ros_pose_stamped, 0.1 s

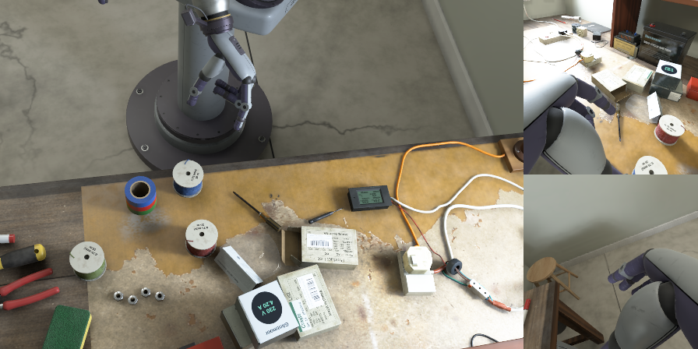R 481 -12 264, 66 36 -66, 27 -93 -24, 106, tips 16 -12 136, 28 115 137, 6 116 138, -18 116 134. L 489 339 183, 61 4 -79, 15 -99 6, 54, tips 17 1 138, 27 -103 139, 5 -36 97, -11 -30 87. Camera 1093 673 1199, -46 -16 -87, -53 84 13
right_pose: {position: {x: 0.4811, y: -0.0117, z: 0.2640}, orientation: {x: -0.906, y: -0.081, z: -0.381, w: 0.166}}
right_gripper: {position: 0.1056}
right_thumb: {thumb_x: 0.0164, thumb_y: -0.0121, thumb_z: 0.1357}
right_index: {index_x: 0.0284, index_y: 0.1147, index_z: 0.1373}
right_middle: {middle_x: 0.0055, middle_y: 0.1157, middle_z: 0.1379}
right_ring: {ring_x: -0.0176, ring_y: 0.1158, ring_z: 0.1339}
left_pose: {position: {x: 0.4887, y: 0.3387, z: 0.1826}, orientation: {x: 0.943, y: 0.080, z: 0.324, w: 0.005}}
left_gripper: {position: 0.0538}
left_thumb: {thumb_x: 0.0167, thumb_y: 0.0011, thumb_z: 0.1376}
left_index: {index_x: 0.0272, index_y: -0.1028, index_z: 0.1388}
left_middle: {middle_x: 0.0055, middle_y: -0.0356, middle_z: 0.0967}
left_ring: {ring_x: -0.0109, ring_y: -0.0301, ring_z: 0.0867}

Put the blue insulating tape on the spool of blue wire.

right_pose: {position: {x: 0.4812, y: -0.0114, z: 0.2640}, orientation: {x: -0.906, y: -0.081, z: -0.380, w: 0.166}}
left_pose: {position: {x: 0.5344, y: 0.3286, z: 0.1728}, orientation: {x: 0.956, y: 0.011, z: 0.292, w: 0.019}}
left_gripper: {position: 0.0593}
left_thumb: {thumb_x: 0.0168, thumb_y: 0.0049, thumb_z: 0.1367}
left_index: {index_x: 0.0282, index_y: -0.1064, index_z: 0.1382}
left_middle: {middle_x: 0.0055, middle_y: -0.0364, middle_z: 0.0983}
left_ring: {ring_x: -0.0109, ring_y: -0.0305, ring_z: 0.0885}
